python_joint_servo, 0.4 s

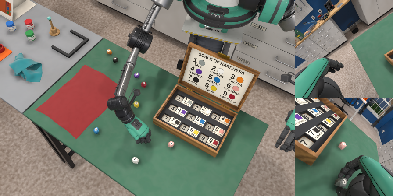R joints 47 16 -21 54 60 -77 -70, 591 -163 20, 1 0 -100, 29 96 0, 18, tips 15 29 124, 25 62 126, 6 62 125, -10 40 63, -21 39 57. L joints 25 51 1 111 55 -86 7, 503 347 233, 1 0 -100, -98 18 -1, 96, tips 15 12 123, 21 -106 124, 4 -106 125, -13 -107 122, -28 -104 102. Torso joints 284. Base. Camera 1065 26 1122, -51 -18 -84, -33 95 0
right.servo_j([0.817, 0.283, -0.369, 0.947, 1.046, -1.341, -1.221])
right.gripper.move(0.018)
right.move_thumb(0.015, 0.029, 0.124)
right.move_index(0.025, 0.062, 0.126)
right.move_middle(0.006, 0.062, 0.125)
right.move_ring(-0.010, 0.040, 0.063)
right.move_little(-0.021, 0.039, 0.057)
left.servo_j([0.430, 0.892, 0.016, 1.941, 0.955, -1.493, 0.126])
left.gripper.move(0.096)
left.move_thumb(0.015, 0.012, 0.123)
left.move_index(0.021, -0.106, 0.124)
left.move_middle(0.004, -0.106, 0.125)
left.move_ring(-0.013, -0.107, 0.122)
left.move_little(-0.028, -0.104, 0.102)
torso.move(0.284)
base.move(0.000, 0.000, 0.000)

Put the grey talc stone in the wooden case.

right.servo_j([0.779, 0.327, -0.368, 1.145, 1.075, -1.469, -1.169])
right.gripper.move(0.003)
right.move_thumb(0.016, 0.043, 0.121)
right.move_index(0.022, 0.052, 0.123)
right.move_middle(0.006, 0.057, 0.123)
right.move_ring(-0.010, 0.040, 0.058)
right.move_little(-0.021, 0.039, 0.053)
left.servo_j([0.429, 0.892, 0.017, 1.941, 0.955, -1.493, 0.126])
base.move(0.000, 0.000, 0.001)
